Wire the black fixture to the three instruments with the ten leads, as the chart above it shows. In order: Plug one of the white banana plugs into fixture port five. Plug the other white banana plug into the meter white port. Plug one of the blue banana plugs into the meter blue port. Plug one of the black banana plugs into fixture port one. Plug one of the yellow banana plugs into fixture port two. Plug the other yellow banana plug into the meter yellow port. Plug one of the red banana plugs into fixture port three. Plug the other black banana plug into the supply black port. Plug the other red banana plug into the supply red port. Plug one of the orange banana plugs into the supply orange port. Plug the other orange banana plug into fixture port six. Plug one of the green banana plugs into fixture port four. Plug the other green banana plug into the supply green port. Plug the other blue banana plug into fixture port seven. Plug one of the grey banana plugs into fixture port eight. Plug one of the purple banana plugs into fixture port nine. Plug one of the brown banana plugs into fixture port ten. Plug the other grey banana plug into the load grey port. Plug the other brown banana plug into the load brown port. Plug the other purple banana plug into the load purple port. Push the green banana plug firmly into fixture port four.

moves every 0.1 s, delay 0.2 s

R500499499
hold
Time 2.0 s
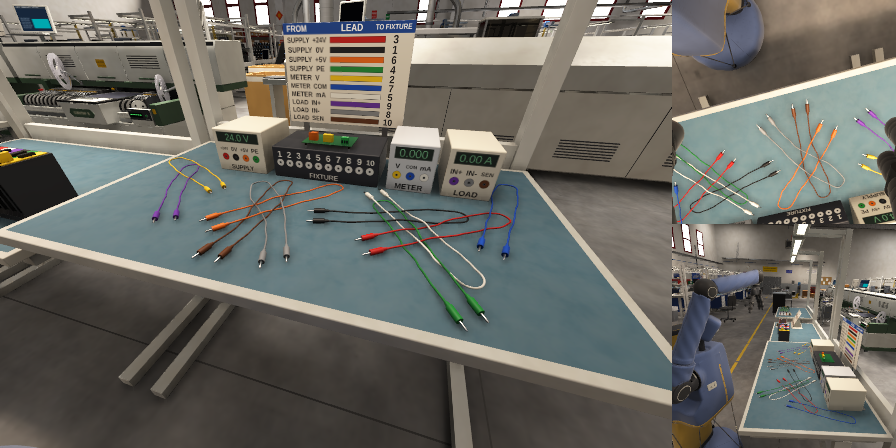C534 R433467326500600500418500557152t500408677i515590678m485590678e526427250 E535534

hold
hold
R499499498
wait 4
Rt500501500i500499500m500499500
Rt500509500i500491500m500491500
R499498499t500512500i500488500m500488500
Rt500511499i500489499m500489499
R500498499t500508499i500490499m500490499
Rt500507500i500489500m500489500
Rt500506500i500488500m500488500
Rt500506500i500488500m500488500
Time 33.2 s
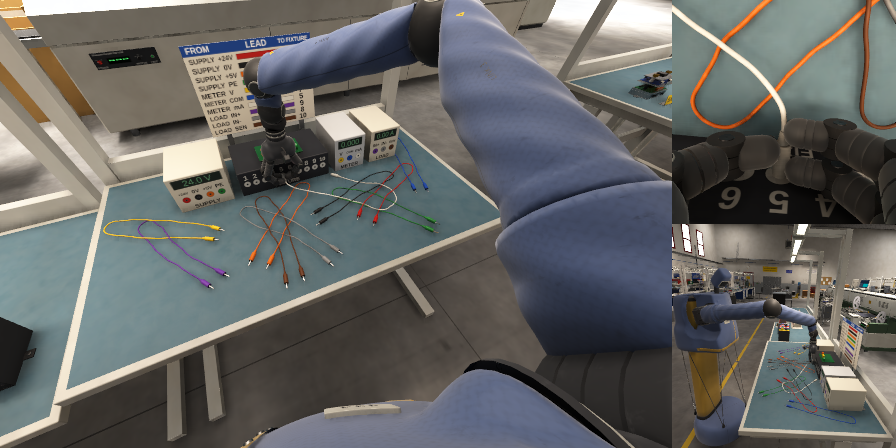C548 R450648441497600506410500457002t500486659i515509660m485512661e545526390 E485548

hold
R500498498
hold
hold
hold
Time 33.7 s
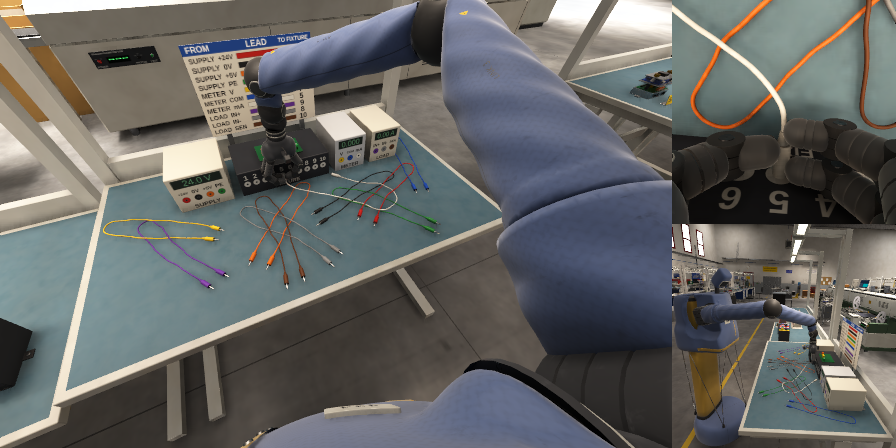C548 R451648441497600506410500457002t500486660i515509660m485512661e546526389 E485548

hold
Rt500510493i500495495m500492494
Rt500497499i500507499m500504498
Rt500491501i500512500m500509499
Rt500490501i500513500m500510499
Rt500493500i500508501
Rt500498499m500503500
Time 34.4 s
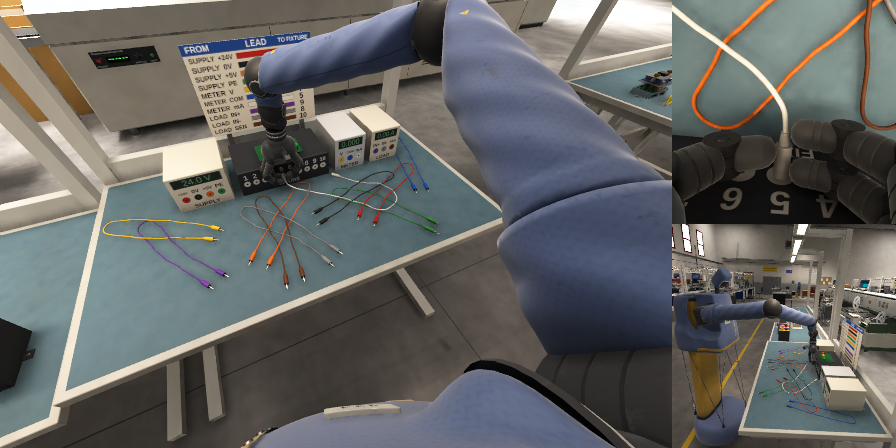C548 R451648441497600506410500457018t500479660i515519660m485519660e546526389 E485548

hold
R500496498
R502490496
R507482495
R517473497500499499500
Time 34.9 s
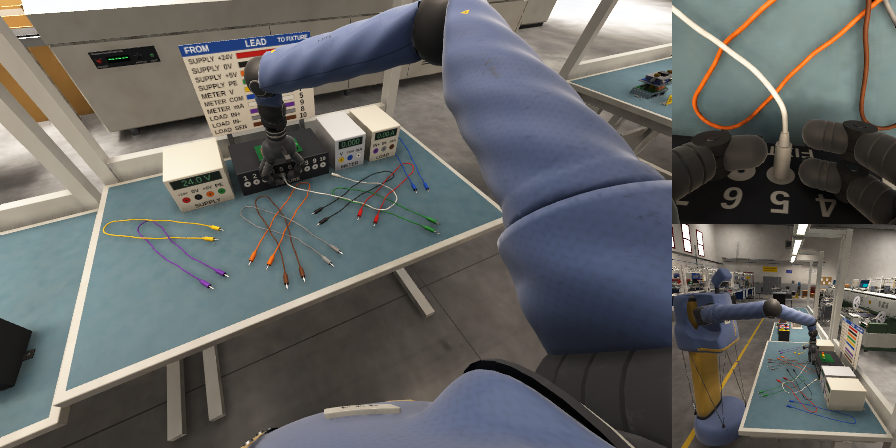C548 R451647440497600506410500457023t500477659i515522660m485522660e547525389 E485548

R528471502501498498500
R538479510501497498500e525485496
R545488517501496497500e525490497
R548495521501495496500e523496498
R547498522502495496500e521497498
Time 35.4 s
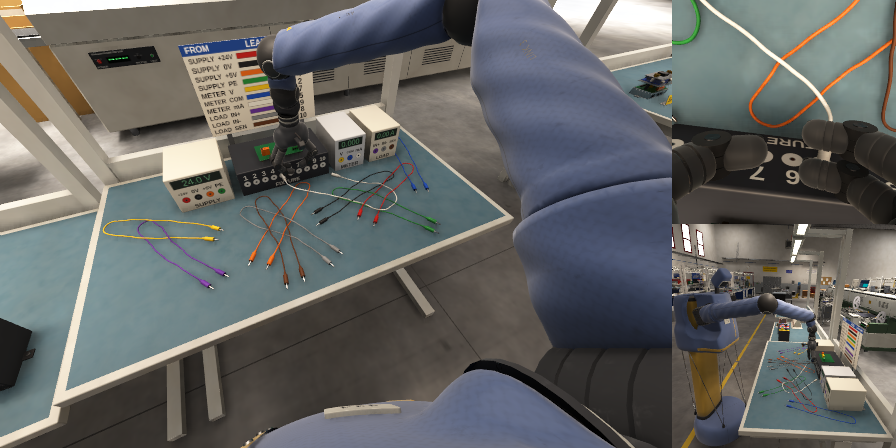C548 R468636444500600508412503453023t500477659i515522660m485522660e559517388 E485548

R547501522502495496500e519499498
R546505520502495496500e518502499
R542516518502496496500e515510501
R533525515502496497500e510516503
R520532509502497497500e503519504
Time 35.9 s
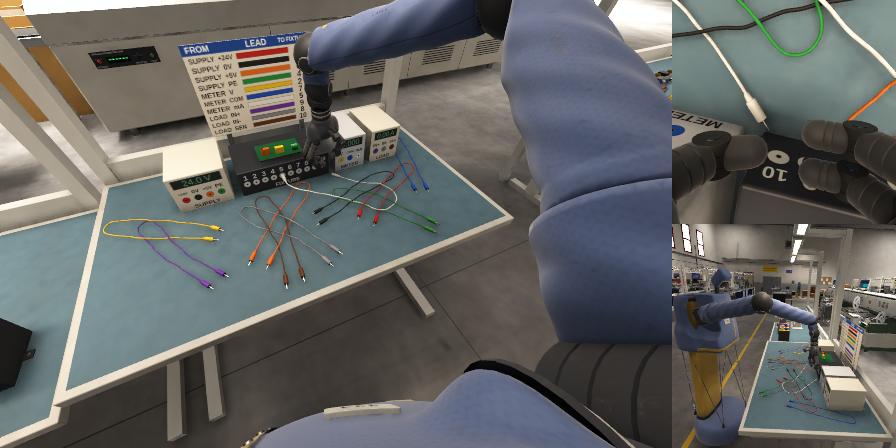C548 R494641457506599511417511445023t500477659i515522660m485522660e571516386 E485548

R509529504e498520505
R502521500501499499500e497516504
R500512498e497511503
R500504498
hold
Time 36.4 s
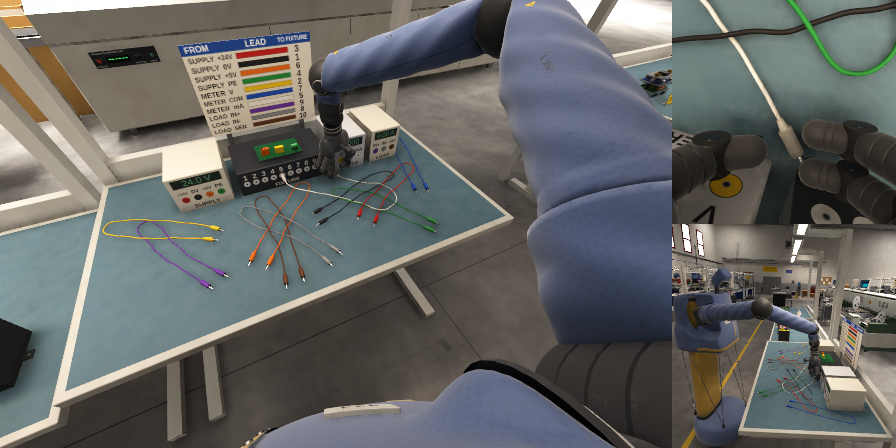C548 R498653459508599513419514443023t500477659i515522660m485522660e572523387 E485548

R499498499
hold
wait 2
R498498498
R498497498
hold
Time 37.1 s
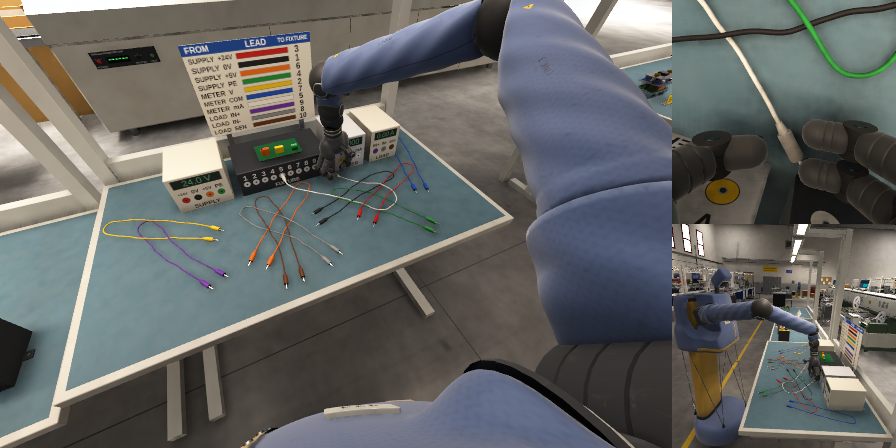C548 R498653459507599513419514443023t500477659i515522660m485522660e572523388 E485548

hold
hold
Rt500494500i500506500m500506500
Rt500493500i500507500m500507500
hold
hold
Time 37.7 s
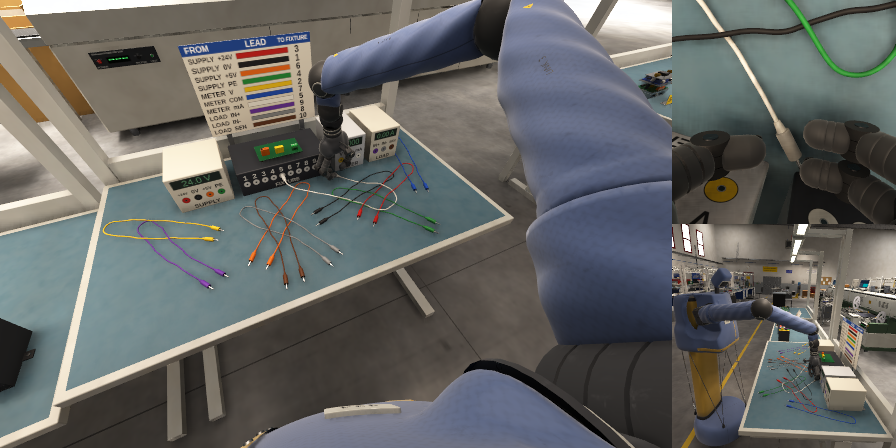C548 R498653459507599513419514443033t500471659i515527660m485527660e572523388 E485548

hold
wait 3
R499499499
R499502499
R500504499
R500504499
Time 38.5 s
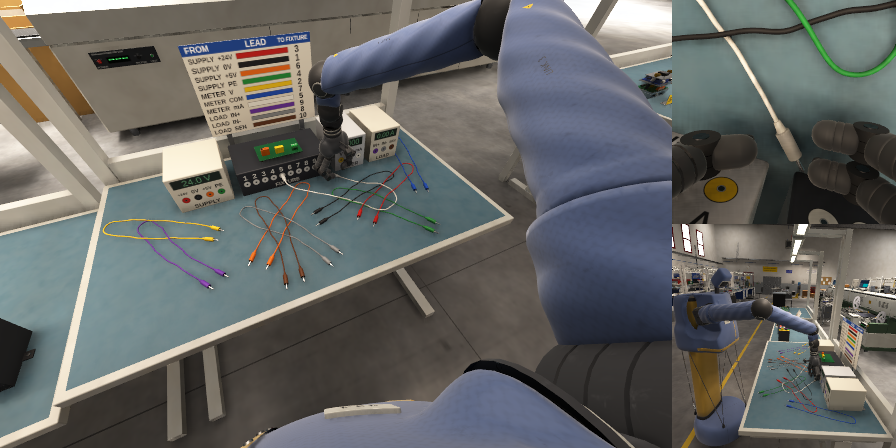C548 R498654459507599513419514443037t500470659i515529660m485529660e572524388 E485548

R500503499
R499504498
R499504498
R499504499
R499504499
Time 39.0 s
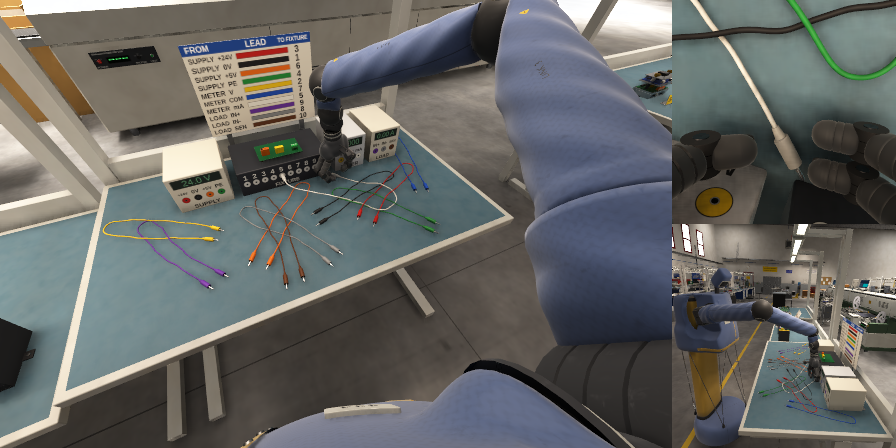C548 R498657459508599513419514443037t500470659i515529660m485529660e571526388 E485548

R499504499
R500503499
hold
hold
R499498499
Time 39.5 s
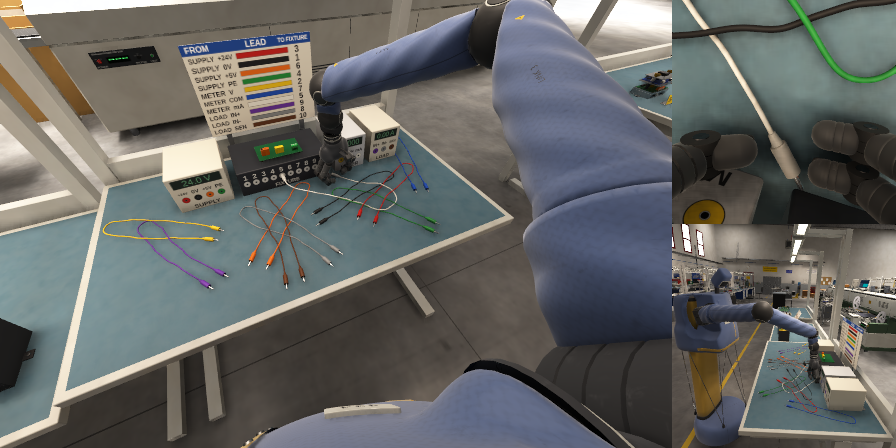C548 R498659459507599513419514443037t500470659i515528660m485529660e571527388 E485548

hold
Ri500501501
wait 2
Rt500502500i500499500m500499500
Rt500505500i500495500m500495500
Rt500505500
Rt500504500i500495500m500495500
Rt500503500i500495500m500495500
Ri500496500m500495500
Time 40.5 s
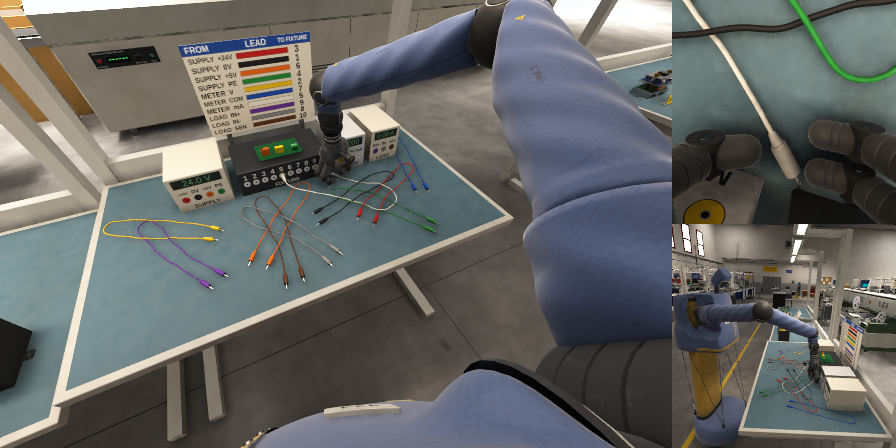C548 R498659459507599513419514443028t500474659i515525660m485525660e571527388 E485548

Rt500503500i500497500m500497500
Rt500499500i500499500m500500501
Rt500502498i500497499m500497499
Rt500502500i500499500m500499500
Rt500503499i500497499m500497499
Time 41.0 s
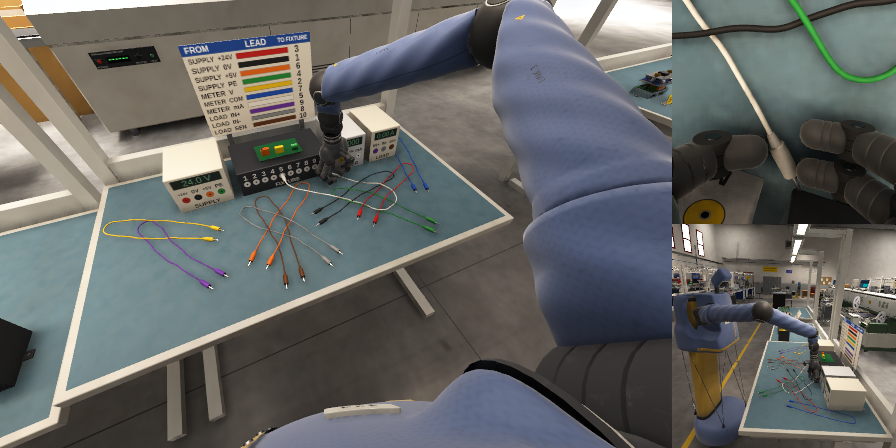C548 R498659459507599513419514443021t500477658i515520660m485520660e571527388 E485548

Rt500500501i500501500m500501500
Rt500500501
hold
hold
hold
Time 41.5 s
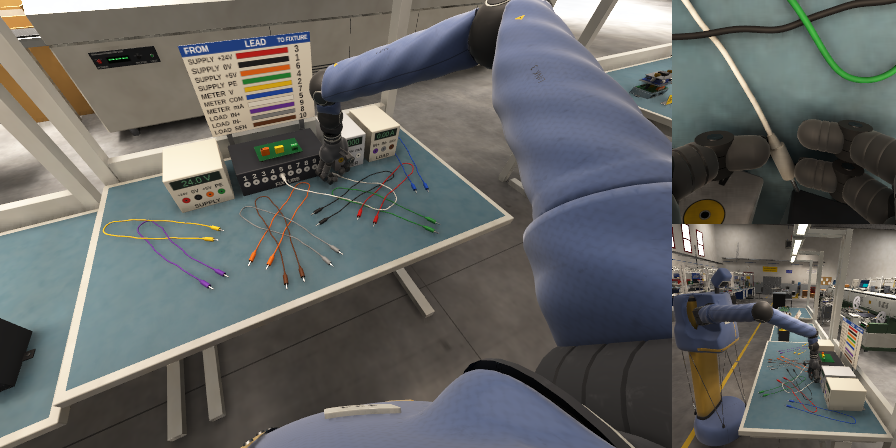C548 R498659459507599513419514443019t500478659i515519660m485520660e571527388 E485548

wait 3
R499499500t500506499i500495500m500495500
hold
R499499500t500500499m500501500
Rt500498500i500495500m500501499
Ri500495500
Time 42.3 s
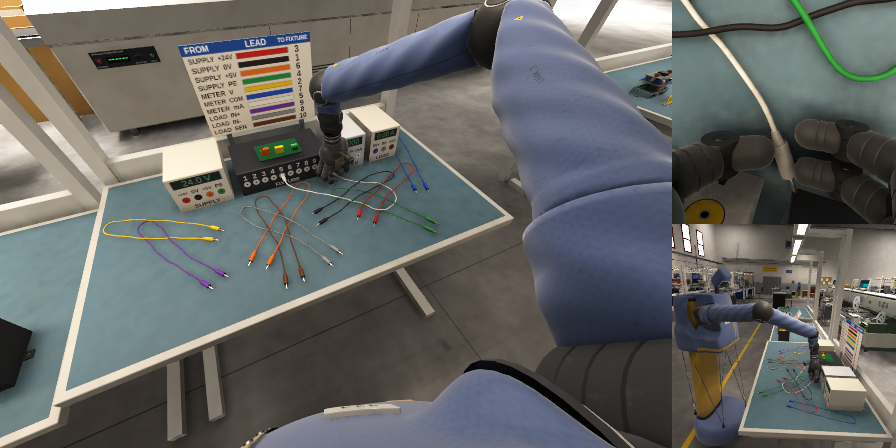C548 R498659459507599513419514443013t500481658i515515660m485519660e571527389 E485548

hold
Ri500495500
Ri500495500
Rt500504498i500498499m500497499
Rt500512495i500494496m500491497
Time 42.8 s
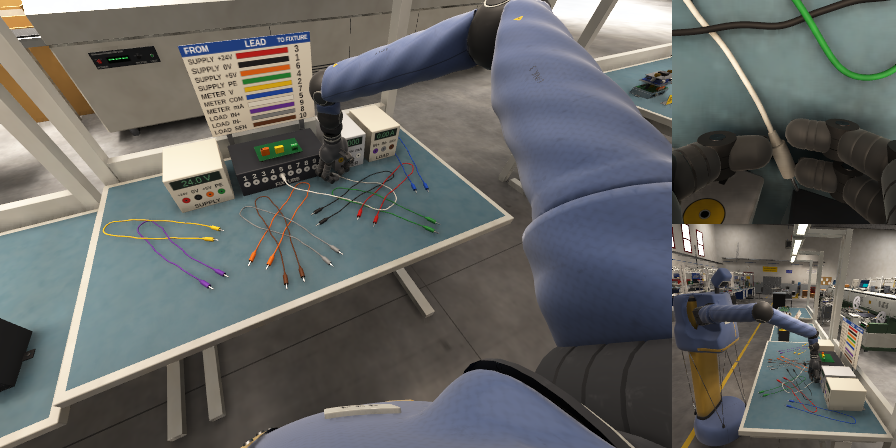C548 R498659459507599513419514443011t500480659i515509660m485519660e571527389 E485548

Rt500502500i500499500m500500501
Rt500505498i500495498m500496498
Rt500510494i500488494m500493496
Rt500515490i500485491m500488493
hold
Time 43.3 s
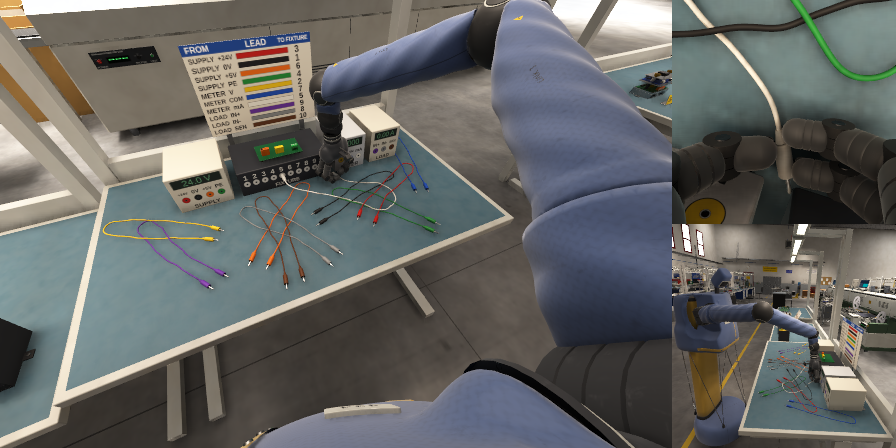C548 R498659459507599513419514443006t500484658i515508660m485516659e571527389 E485548

R499498499t500518489i500484490m500489495
R499492499i500483490m500489496
R499484499
R501472499500502500500
R504462498499505501500
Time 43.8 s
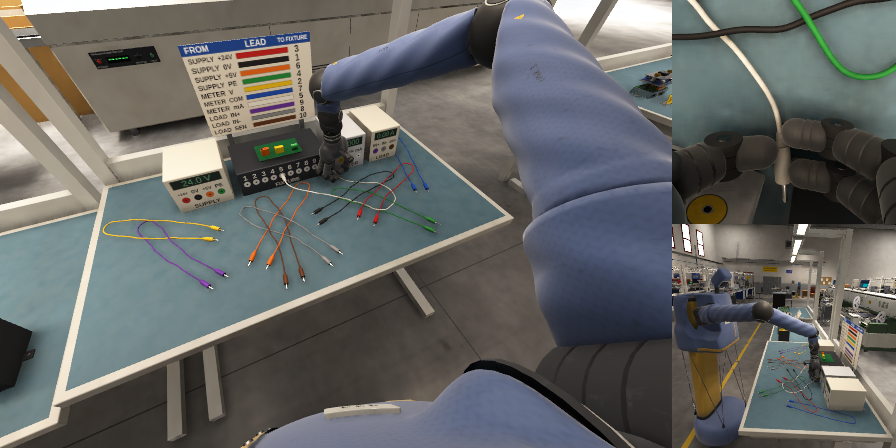C548 R498655459507599513419514443004t500484659i515507660m485514659e571526388 E485548

R514456496498508502500
R525457495498511503500e527483491
R537470494498513504500e538489489
R546484493497514505500e546499488
R550499495497513505500e546509489
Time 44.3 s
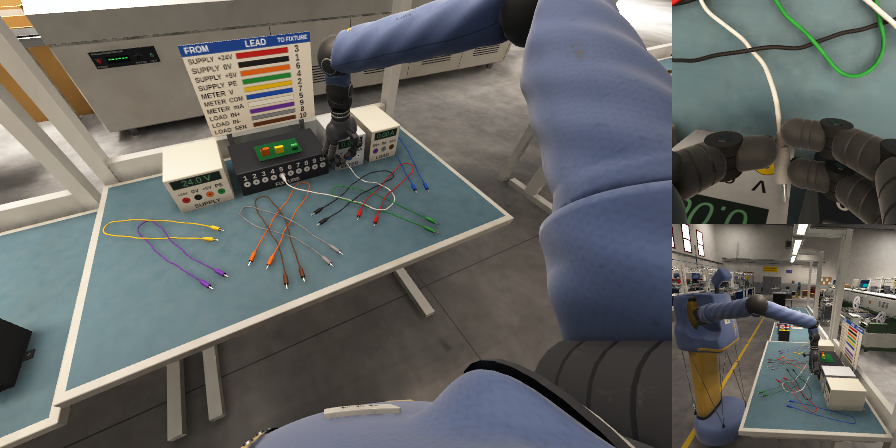C548 R511636457504599510409507459004t500484659i515507660m485513659e585516384 E485548

R546510500498512504500e539515491
R530520506499510503500i500482488m500491496e521520498
R513524511499507502500e503521504
R501520511499504501500
R497513508
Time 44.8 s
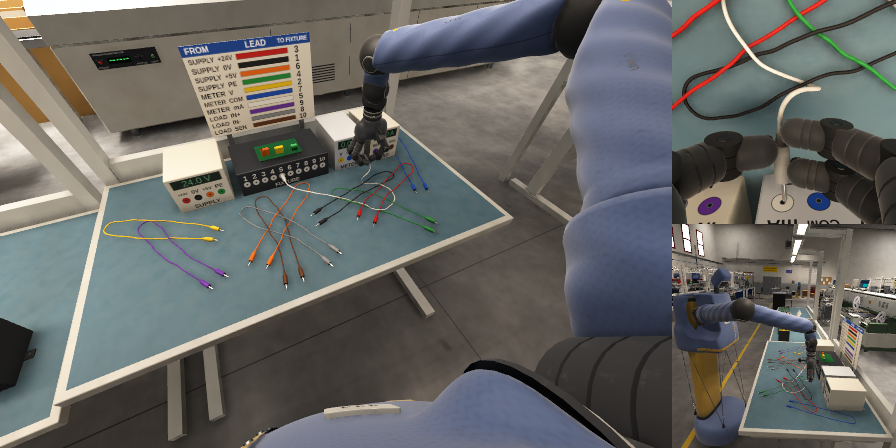C548 R527645460498600506403500476004t500484659i515507660m485513659e600523380 E485548

R498505503
R500501499501500500500
hold
hold
hold
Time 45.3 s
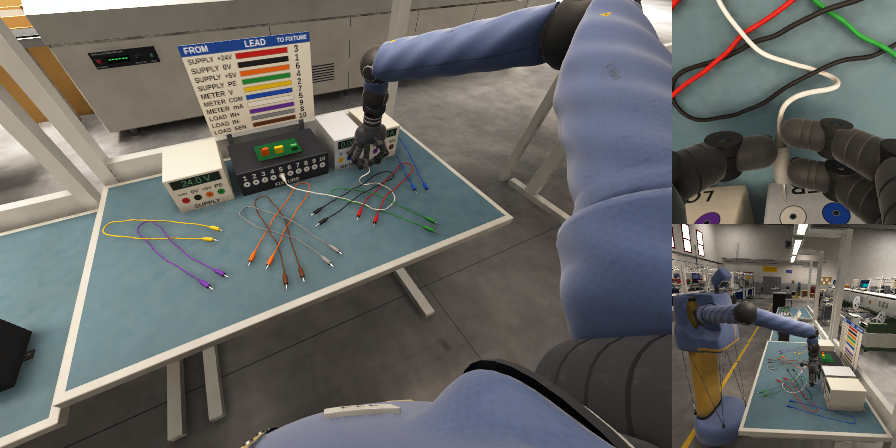C548 R527648462498600506403500477004t500484659i515507660m485513659e599526381 E485548

hold
R498498499
hold
hold
R499498499
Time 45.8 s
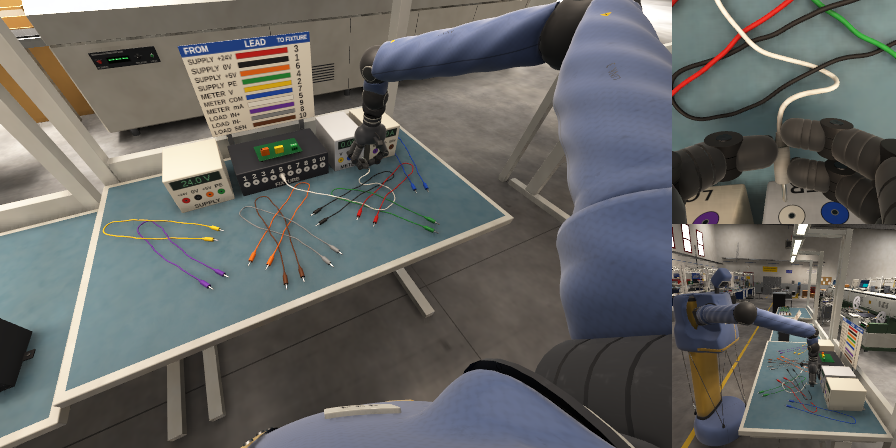C548 R526648462498600506403500477004t500484659i515507660m485513659e599526381 E485548

Rt500518487i500482487m500492497
hold
R499499500499500500500
R498499502498499499500
R497499504497498498500
R497499504496498498500
R497499504496499498500
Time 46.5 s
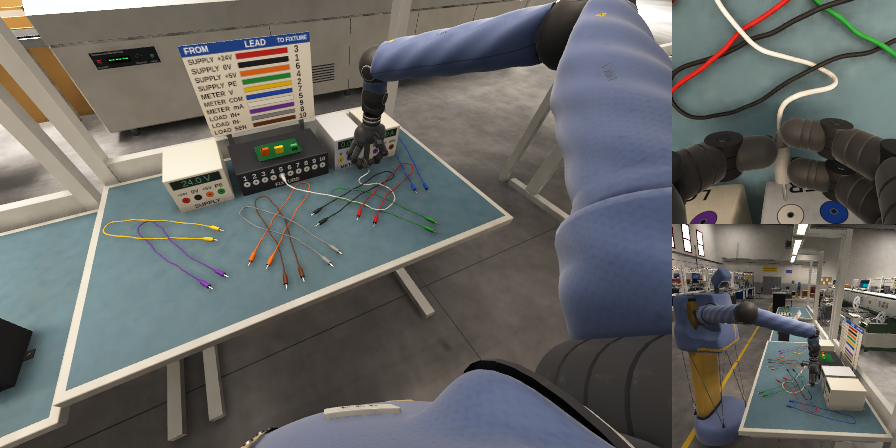C548 R526648463499600504403500476004t500484659i515507660m485514659e595526383 E485548

R498499504496499498500
R497499504496498498500
R497499504496498498500
R496499504
R497499504
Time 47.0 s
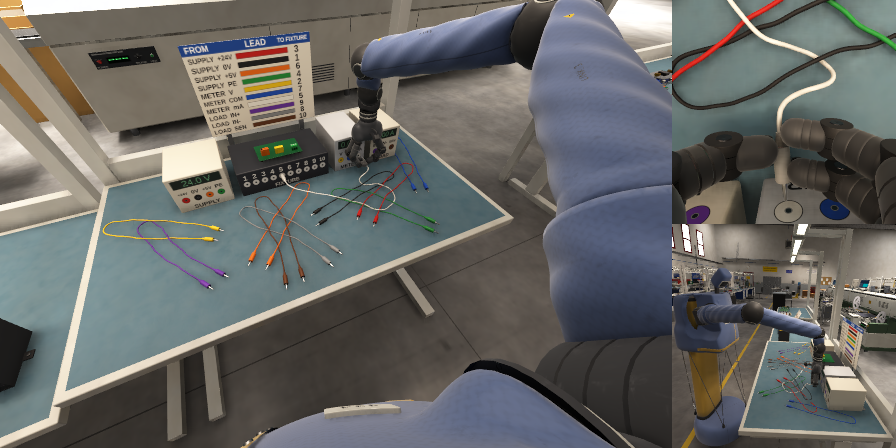C548 R524648466502600495404501472004t500484659i515507660m485514659e585527386 E485548

R497498504500500500500i500481486m500492497
R497498504
R497498504
R498498503
R498498502
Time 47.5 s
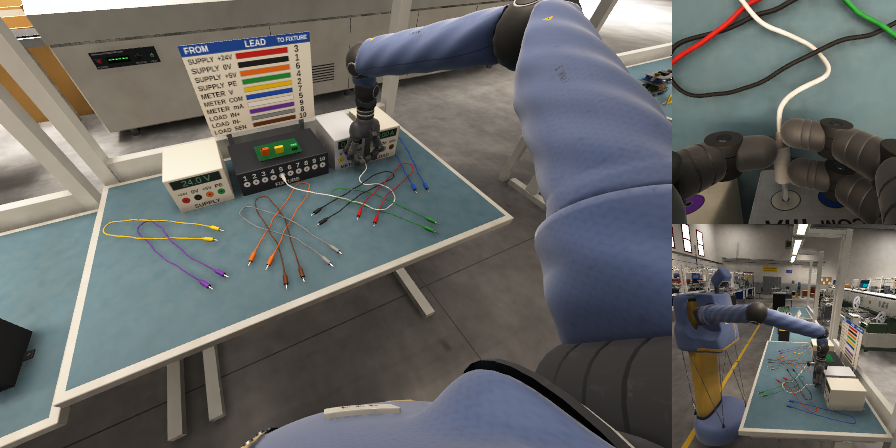C548 R523649468502600494404501472004t500484659i515507660m485514660e580528387 E485548

hold
hold
R499497499
hold
hold
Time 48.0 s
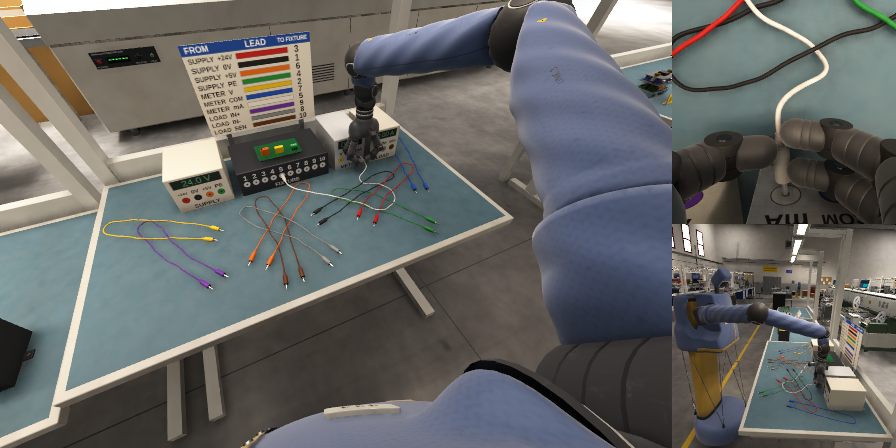C548 R523649469502600494404501472003t500484659i515506660m485513660e580528387 E485548

R498498501
R496498504
R495498507
R494497509
R494497511i500485491m500489492
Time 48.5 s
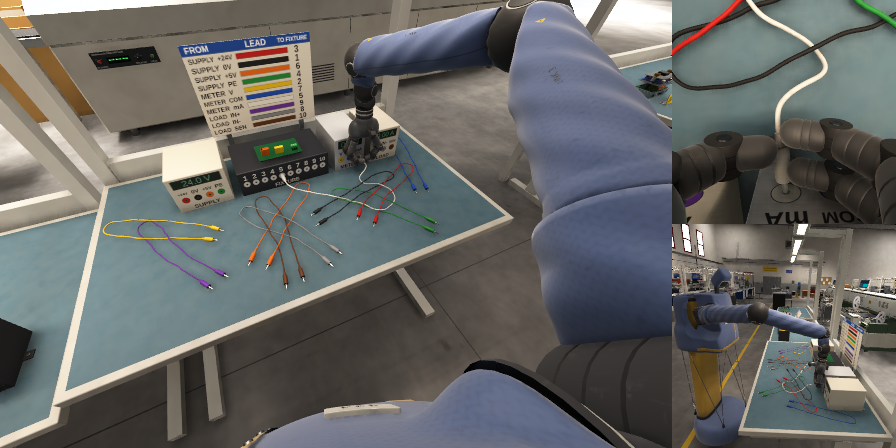C548 R522649471502600495404501472003t500484659i515506659m485513660e579528388 E485548

R493497513
R493497513
hold
R495496509t500519489i500482490m500486492
R496496505
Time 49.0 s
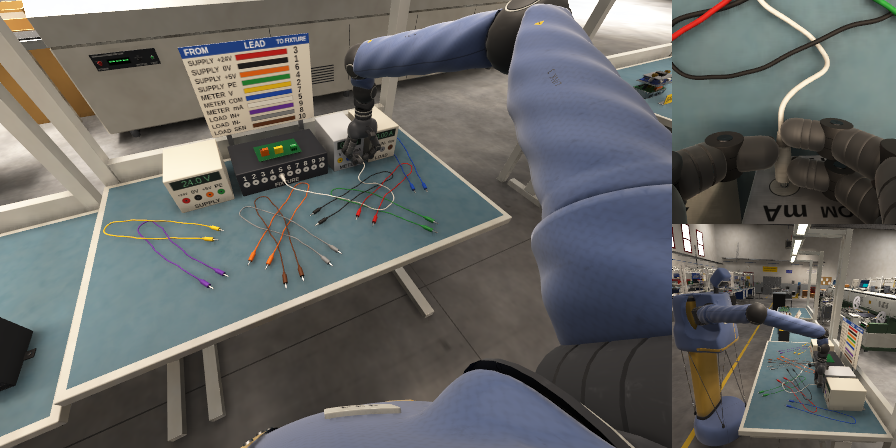C548 R521649473501600498405500469003t500485658i515507661m485514660e579529389 E485548

R497496504
hold
hold
R494497508
R493497510
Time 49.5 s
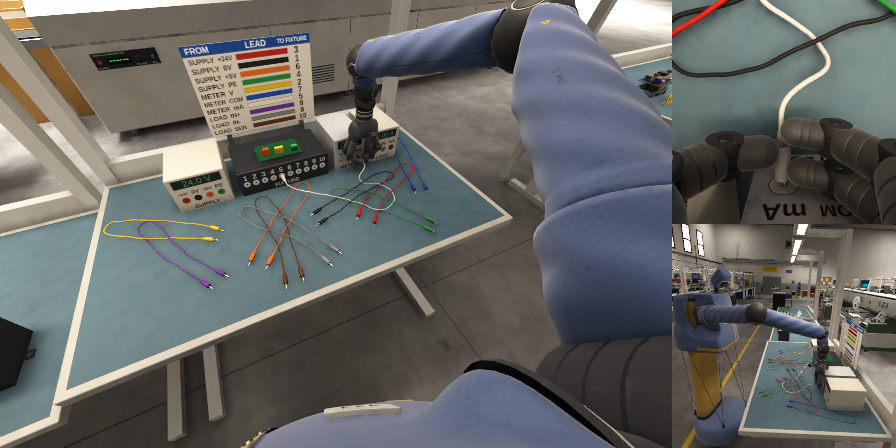C548 R522649472501600498405500468003t500485659i515507662m485513660e581529388 E485548

hold
R495497508
R497497504e475501505
R499497500
R499497499
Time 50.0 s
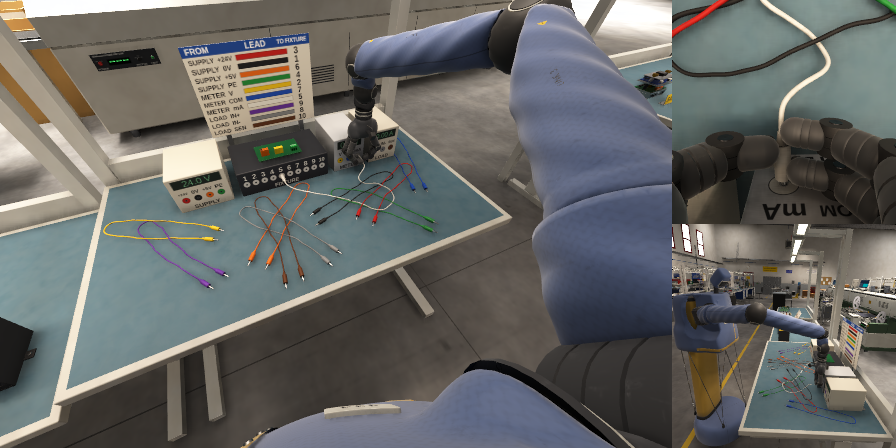C548 R522649473501600499405500468003t500485659i515507662m485513660e580528388 E485548

hold
hold
hold
hold
Rt500519487i500481488
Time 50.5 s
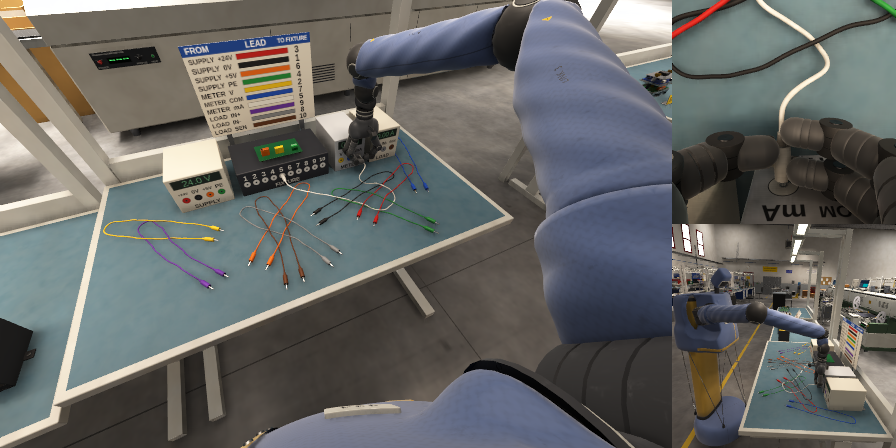C548 R522649471501600498405500469002t500485659i515507662m485513660e581527387 E485548

Rt500514490i500488491m500490493
R498497501t500503496i500502496m500500497
Rt500493499i500512498m500507499
Rt500491500i500514498m500508500
Rt500491501i500513500m500509501
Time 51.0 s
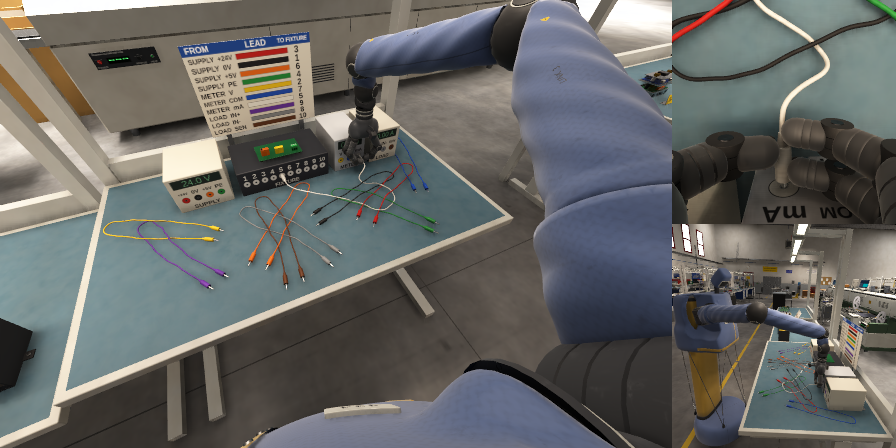C548 R522649471501600497405500470005t500484657i515510659m485514659e580528387 E485548

Rt500496501i500507501m500509502
Ri500502501m500509502
Rt500501500m500509501
Rt500501500
R496496501m500508501
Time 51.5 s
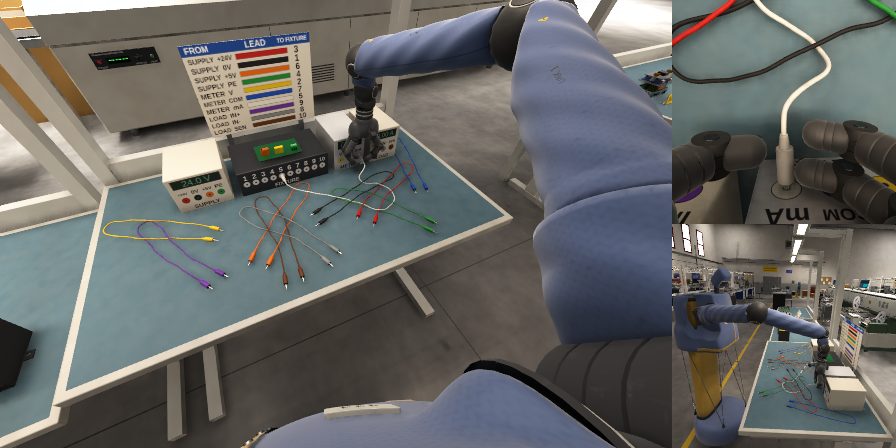C548 R523649471502600497405500470022t500477659i515522660m485521660e580528387 E485548

R498496498498502499500
R500496494498501501500
R504497487498499504500
R510499480498497508500m500501500
R517501479499496511500m500496500
R521503483499495513500m500495499
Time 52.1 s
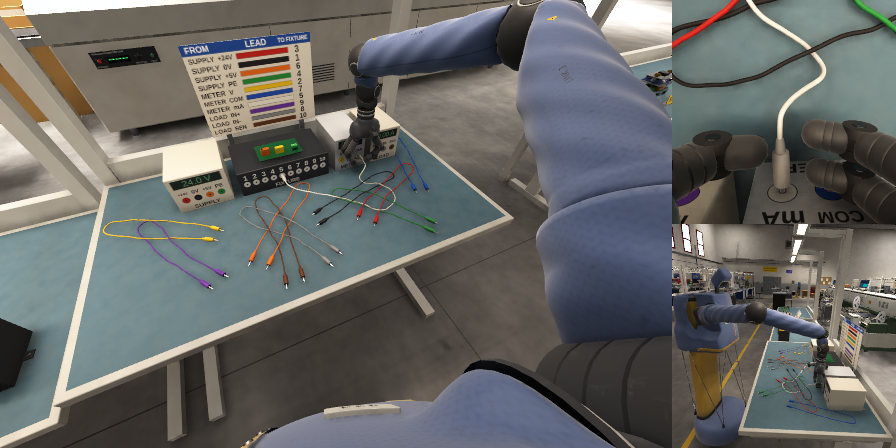C548 R525649466496600495405494468025t500477659i515522660m485527661e590528384 E485548

R518505491499495510500m500495499
R512505499499497506500
R503502505500499503500m500498500
R498500508
R495498509500500500500m500497500
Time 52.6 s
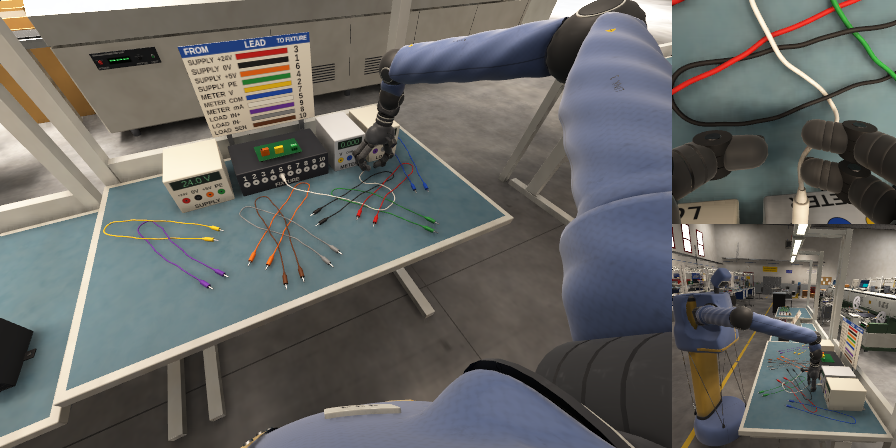C548 R531651463482598494410481462023t500477659i515521660m485523660e604532380 E485548

R494498511
R493498513m500497499
R493497515
R493497514
hold
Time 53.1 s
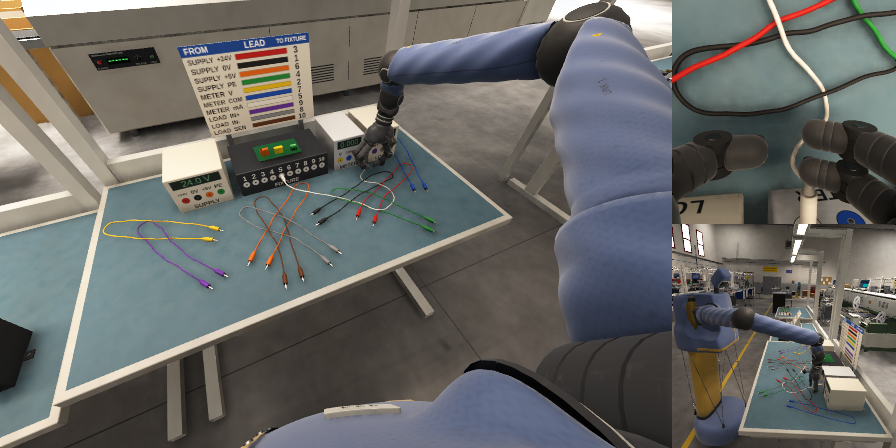C548 R530652467481598493410480460022t500477659i515521660m485522661e600533383 E485548

R495496508500502500500
R499497500
R500496499m500497499e499498500
hold
hold
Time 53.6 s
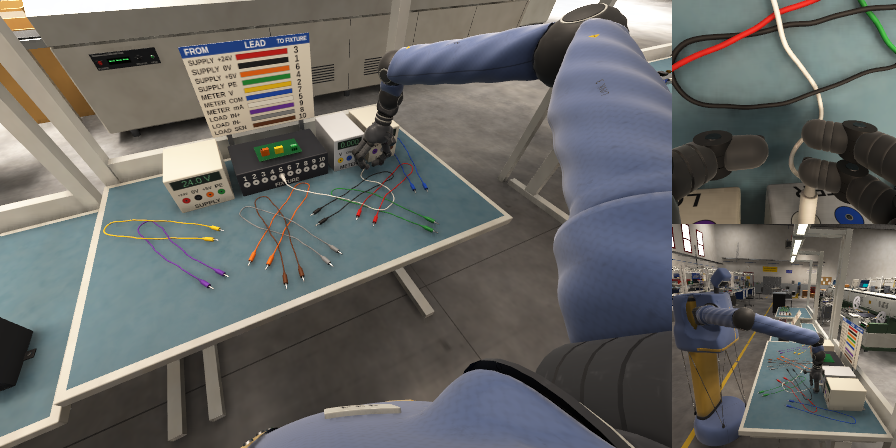C548 R530652467481598494411480460022t500477659i515521660m485521660e601532382 E485548

hold
hold
R501491500m500498500
R505484498500499500500
R513479495500490500500
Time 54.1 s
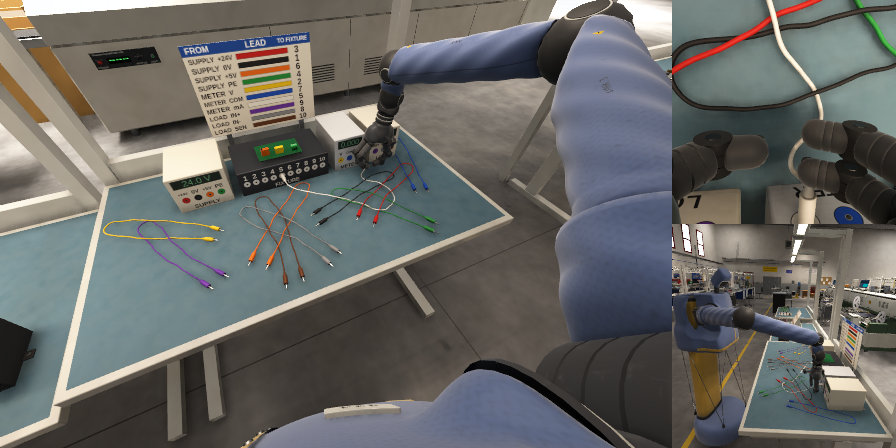C548 R530651467481598494410480461022t500477659i515521660m485521660e602531381 E485548

R520477492500479500500m500497498
R523482488500469499500m500500499
R522489488500462499500m500502500e486478500
R520494488500459499500
R519495489501459499500
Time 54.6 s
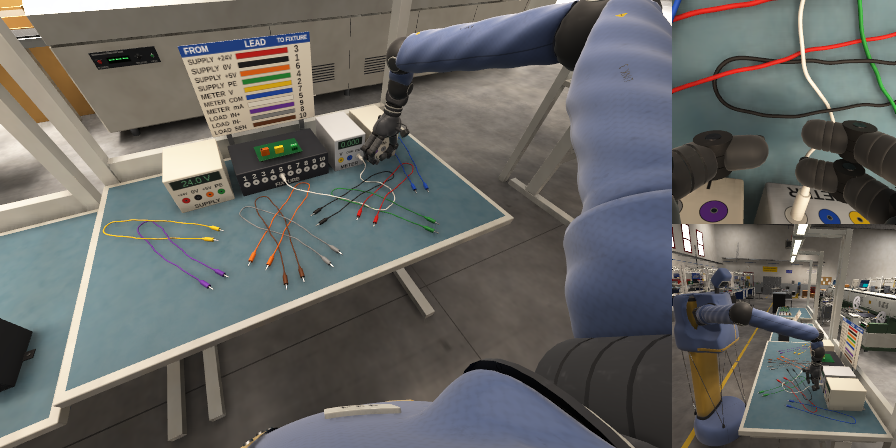C548 R539643463484598489430481432021t500477659i515521660m485520660e602521379 E485548

R518497489501459500500e489492502
R517498489500460500500e495505503
R517499489500460500500e496505503
R516499489500459500500e496499501
R515497489501459500500e499498500
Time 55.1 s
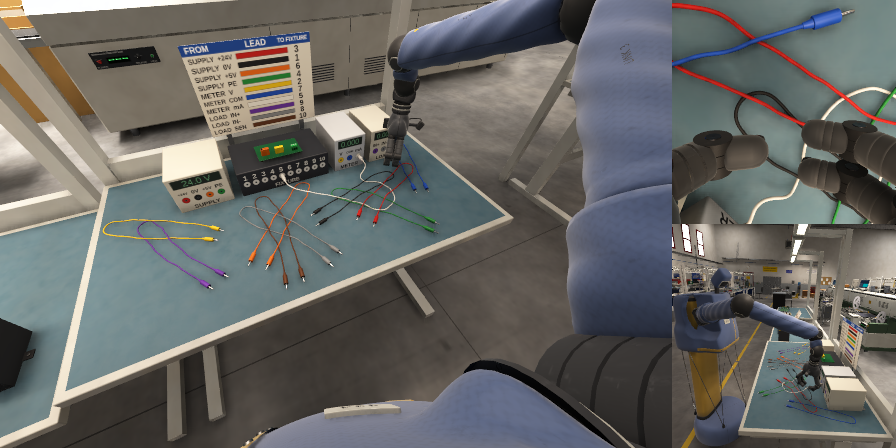C548 R549642457495598483496482402022t500477659i515521660m485521660e600516378 E485548

R515498489501458500500e500496499
R516499489500459500500e504499498
R516499489500459501500e507499497
R517502488500459501500e512500495
R517503488500458501500e517504494
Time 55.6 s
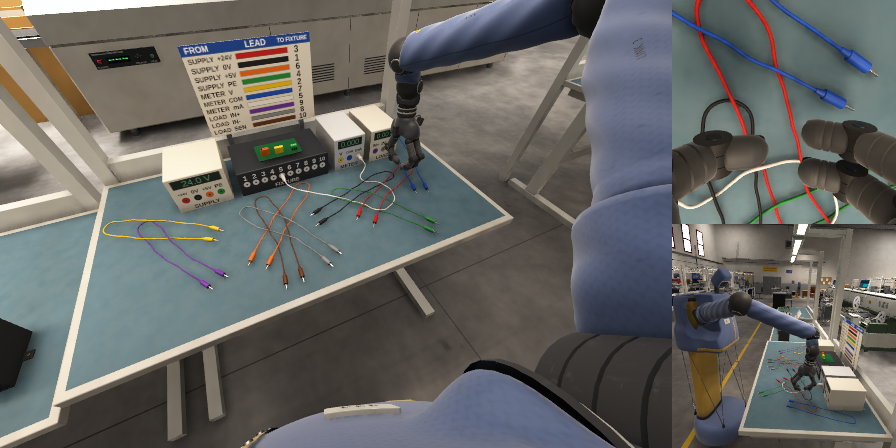C548 R559642452507599485565484426022t500477659i515521660m485521660e604513376 E485548

R518506487499459501500e519508494
R518509488499460501500e522512493
R514514490500465500500e519515495
R509517492500471500500e517521497
R504516495500481500500e510519500
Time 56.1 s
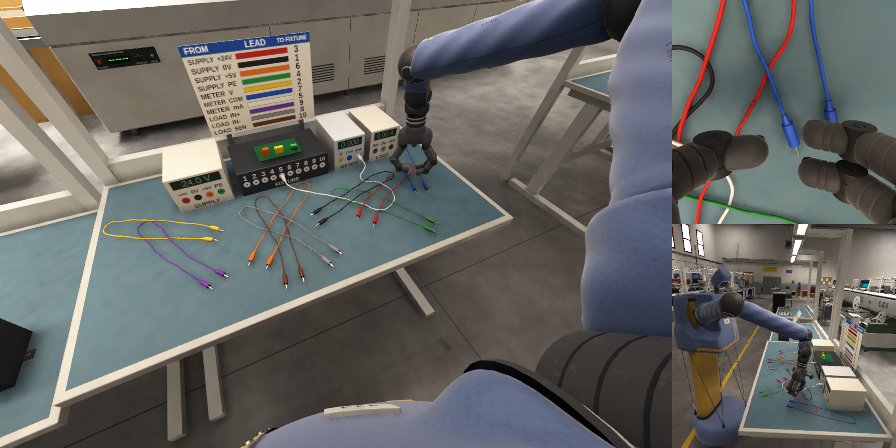C548 R568646447514599493599486491022t500477659i515521660m485521660e616516371 E485548

R502512498500492500500
R499505499500498500500
hold
hold
hold
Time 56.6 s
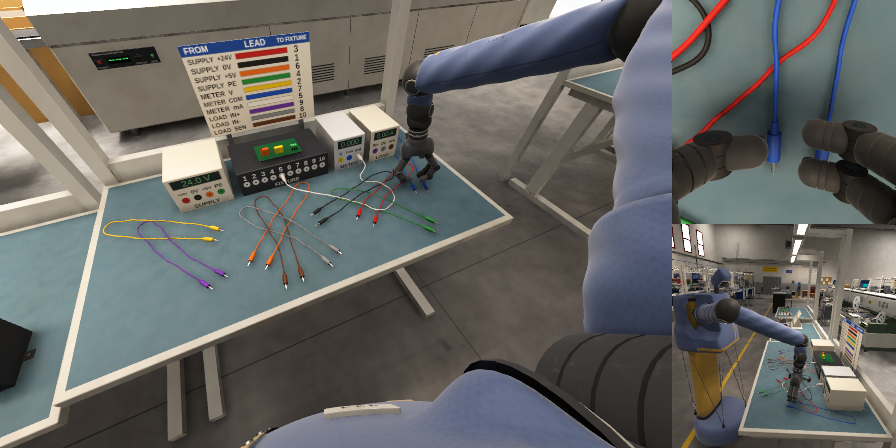C548 R570653446515599496598486514022t500477659i515521660m485521660e618520371 E485548

hold
hold
R500499499
hold
hold
hold
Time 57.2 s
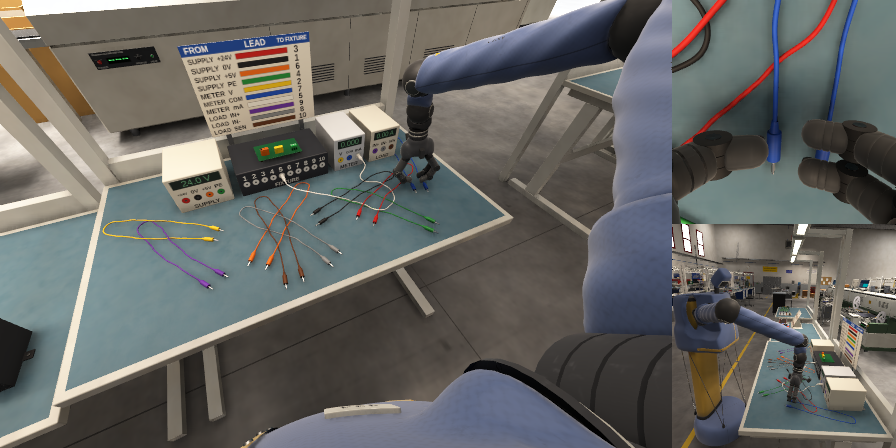C548 R571653446515599496598486514022t500477659i515521660m485521660e618520371 E485548

R499499498
R498501498500499500500
R498503498
R498504498500499500500
R498504498500499501500
R498503498500499501500
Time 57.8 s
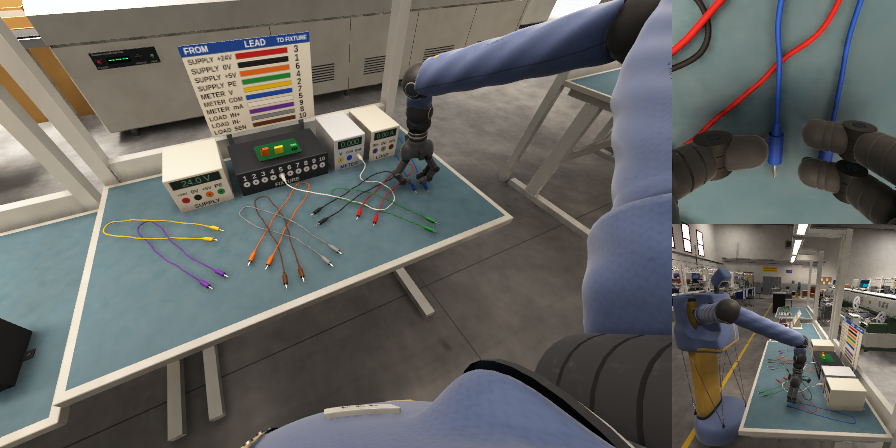C548 R570655445515599496598486515022t500477659i515521660m485521660e618521372 E485548

R498503499500499500500
R499504499
R499504499
R500504498
R499504498
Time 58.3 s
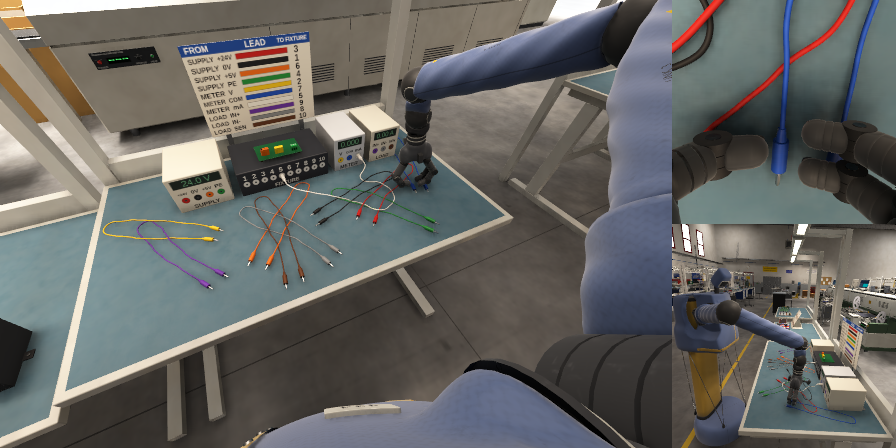C548 R570658445514599496598486516022t500477659i515521660m485521660e618523372 E485548

R499504499
R499504499
R500497499
Rt500498502
hold
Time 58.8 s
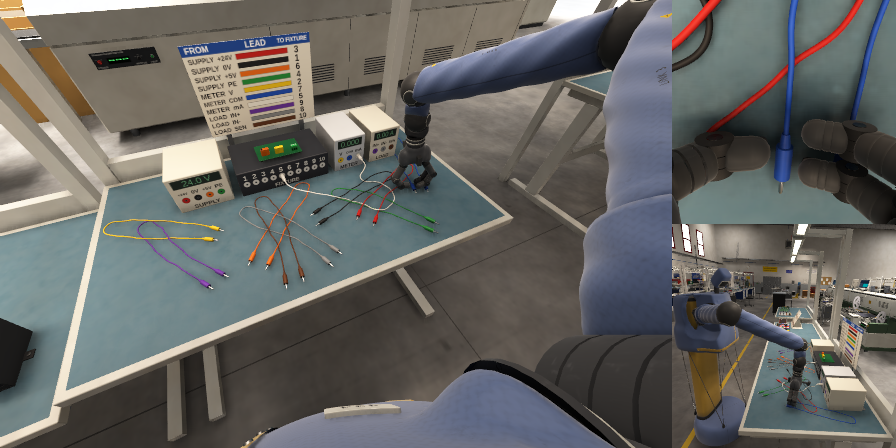C548 R570660445514599496598487516021t500478658i515521660m485521660e618524373 E485548

hold
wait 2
Rt500505500i500495500m500495500
R500497499
Ri500495500m500495500
Rt500503500i500495500m500495500
